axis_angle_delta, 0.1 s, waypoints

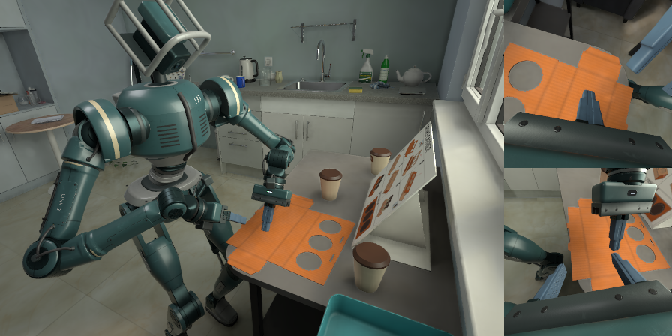R 314 -18 96, 9 76 -64, 94 15 31, 84. L 387 56 61, 15 -51 -85, -96 -29 1, 0. Base. Camera 837 -448 589, -63 64 -44, 73 68 -5

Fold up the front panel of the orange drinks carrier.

right position: -0.1 1.0 -3.4; rotation: -0.20 0.51 -0.83 0.2
left position: 0.0 -0.1 -0.8; rotation: -0.61 -0.59 0.53 0.1
base: 0.1 -0.1 0.0
